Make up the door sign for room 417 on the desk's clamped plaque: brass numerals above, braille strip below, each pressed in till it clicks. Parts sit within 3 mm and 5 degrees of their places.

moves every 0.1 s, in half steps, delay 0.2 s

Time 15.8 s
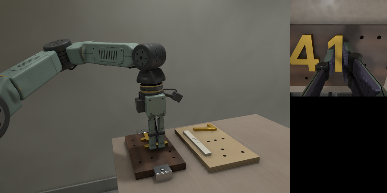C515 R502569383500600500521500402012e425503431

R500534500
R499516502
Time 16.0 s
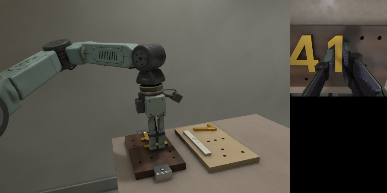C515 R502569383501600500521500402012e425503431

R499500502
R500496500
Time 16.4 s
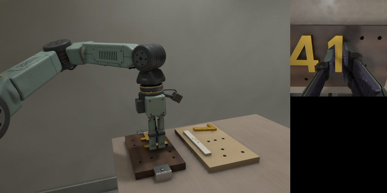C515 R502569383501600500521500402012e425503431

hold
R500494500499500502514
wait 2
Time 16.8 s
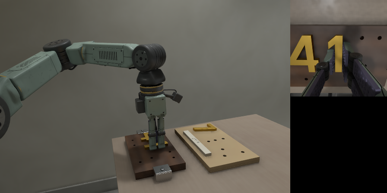C515 R502569383501600500521500402012e425503431

hold
hold
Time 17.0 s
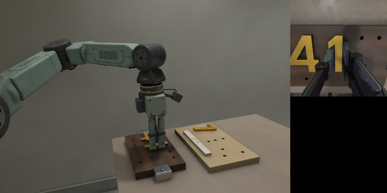C515 R502569383501600500521500402016e425503431

hold
R498492499
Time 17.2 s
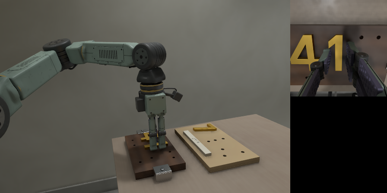C515 R502569383500600500521500402026e425503431

R500476500
R514466508500504500500
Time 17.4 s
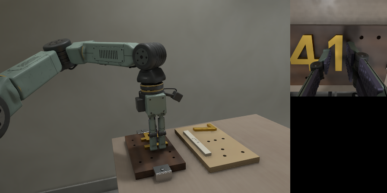C515 R502569383500600500521500402026e425503431

R540466524500510500500
R572472538500516500500
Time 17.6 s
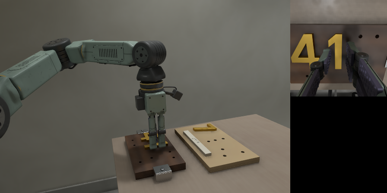C515 R502565383500600500521500402026e425501430

R598478553500520500500
R610488560500524500500
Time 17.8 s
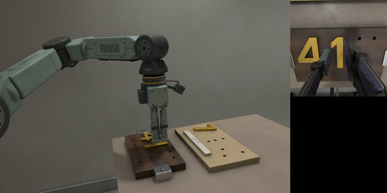C515 R507562386500600500516500401026e430501429

R616496565501526498500
R609508559501524498500
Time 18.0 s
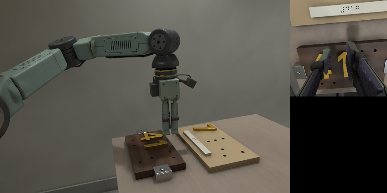C515 R518559392500600499509499400026e438503427

R596516552501522498500
R570522540502518497500
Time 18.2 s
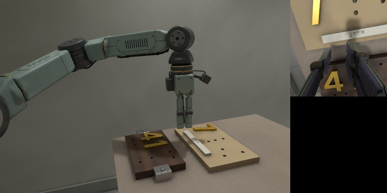C515 R527559397499600499502499400026e442504425

R546524526502514497500
R525520514
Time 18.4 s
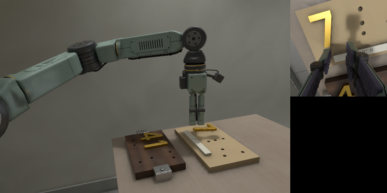C515 R538561403499600499494498400026e450507422

R511510506501504498500
hold
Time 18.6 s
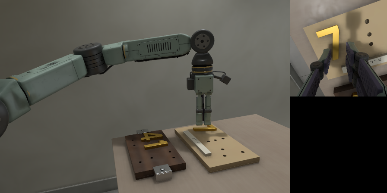C515 R544563406500600499487499401026e455509419

R500500500
hold
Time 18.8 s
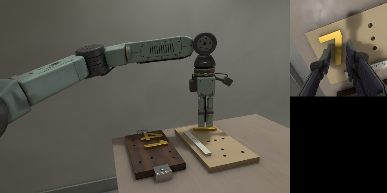C515 R544564406500600499487499401026e455509419

R502508501
R502522501
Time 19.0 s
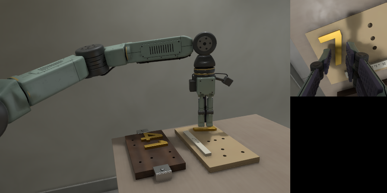C515 R544564406500600499486499401026e455509419

R503530500
R500528500
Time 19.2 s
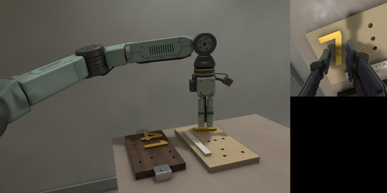C515 R544565406500600499487499401026e455510419

R500516500503500500500
R500506500
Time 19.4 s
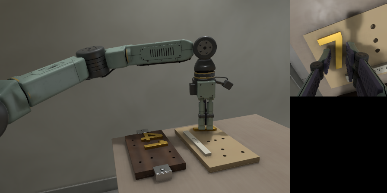C515 R545568406500600499487499401026e455511420

R501502498500500500500
hold
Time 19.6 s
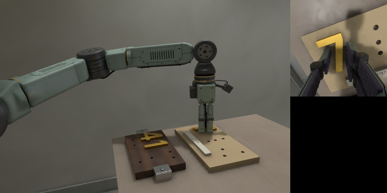C515 R545570407500600500487500401026e455512420

R500500500
R500500500500500500474
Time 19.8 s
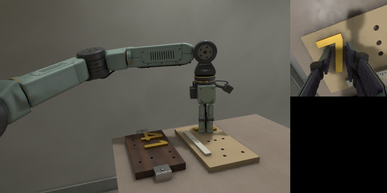C515 R545570406500600500487500401026e455512420

hold
hold
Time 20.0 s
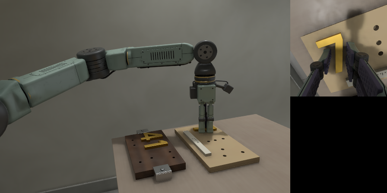C515 R545570406500600500487500401026e455512420

hold
hold
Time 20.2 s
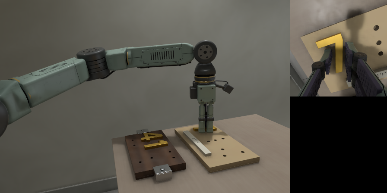C515 R545570406500600500487500401015e455512420

hold
hold
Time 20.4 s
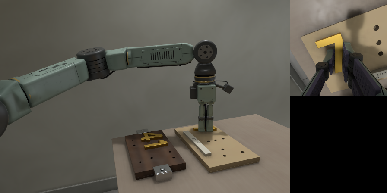C515 R545570406500600500487500401013e455512420

hold
R500490500
